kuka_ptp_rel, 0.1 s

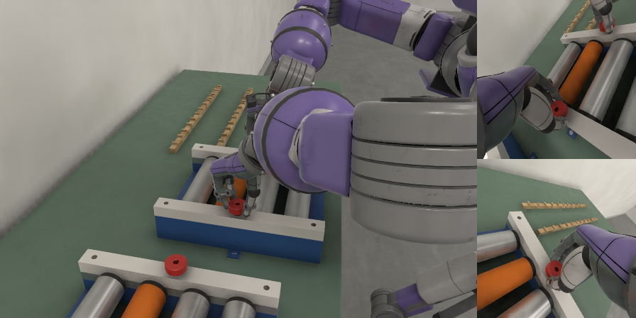R joints 136 27 -113 117 -106 100 -34, 475 -120 900, 0 0 -100, 54 -84 0, 26, tips 14 26 124, 24 66 125, 6 68 125, -10 43 56. L joints 144 51 -125 126 61 -42 54, 476 108 899, 0 0 -100, -82 57 1, 26, tips 16 -26 124, 24 -67 125, 6 -67 125, -10 -43 56. Torso joints 366. Base. Camera 357 684 1345, 17 -84 -51, -98 -21 1

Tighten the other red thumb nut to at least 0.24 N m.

R: PTP_REL {A1 -0.34, A2 -1.80, A3 -0.59, A4 -3.34, A5 3.74, A6 0.79, A7 4.53}
R: GRIP(11.7)
R: SET_thumb({thumb_x -0.1, thumb_y -0.9, thumb_z 1.0})
R: SET_index({index_x 0.3, index_y 1.6, index_z 0.1})
L: PTP_REL {A1 0.63, A2 -0.58, A3 -1.83, A4 -2.26, A5 8.27, A6 3.86, A7 -13.28}
L: GRIP(10.6)
L: SET_thumb({thumb_x 0.0, thumb_y -3.0, thumb_z -1.1})
L: SET_index({index_x 0.0, index_y 1.0, index_z 0.0})
L: SET_middle({middle_x 0.0, middle_y 2.1, middle_z -0.2})
SET_torso({t1 2.6})
